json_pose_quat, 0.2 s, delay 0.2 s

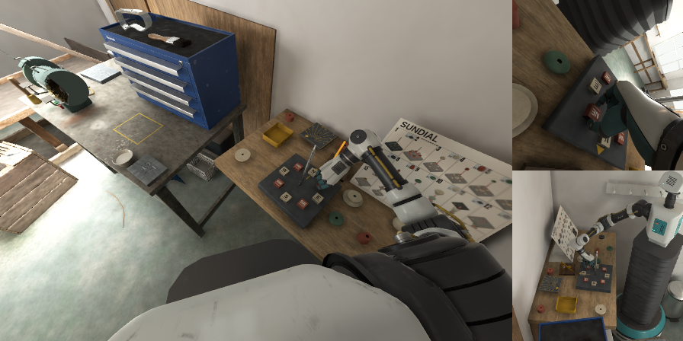R 349 -372 53, 24 12 -96, -49 87 -2, 16, tips 16 25 124, 15 66 125, 7 45 62, -10 43 56, -22 42 51. Base. Camera 61 -24 679, 55 -14 -82, -25 -97 0
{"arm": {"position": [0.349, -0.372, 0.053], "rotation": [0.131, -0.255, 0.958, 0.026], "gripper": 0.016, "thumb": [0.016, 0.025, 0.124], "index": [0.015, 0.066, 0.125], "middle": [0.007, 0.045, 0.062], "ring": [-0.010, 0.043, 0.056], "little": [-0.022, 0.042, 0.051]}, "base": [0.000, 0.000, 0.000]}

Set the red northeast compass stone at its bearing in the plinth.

{"arm": {"position": [0.349, -0.372, 0.050], "rotation": [0.131, -0.254, 0.958, 0.027], "gripper": 0.001, "thumb": [0.016, 0.045, 0.118], "index": [0.018, 0.047, 0.119], "little": [-0.021, 0.041, 0.051]}}
